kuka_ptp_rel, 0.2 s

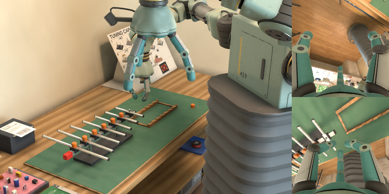R joints 76 99 -94 127 -125 89 27, 265 -481 153, 0 0 -100, -91 41 0, 25, tips 0 -21 147, 18 10 147, -17 10 147. L joints 132 28 -108 67 -109 136 -104, 524 226 535, 0 0 -100, 0 -100 0, 142, tips 0 82 147, 71 -41 147, -71 -41 147. Torso joints 487. Base. Camera 911 1122 906, -35 -85 -40, -92 38 1

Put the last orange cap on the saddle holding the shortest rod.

R: PTP_REL {A1 0.58, A2 8.11, A3 -3.71, A4 1.71, A5 0.31, A6 -3.41, A7 -4.96}
R: GRIP(25.0)
L: PTP_REL {A1 0.00, A2 0.05, A3 -0.05, A4 -0.05, A5 0.00, A6 0.00, A7 -0.11}
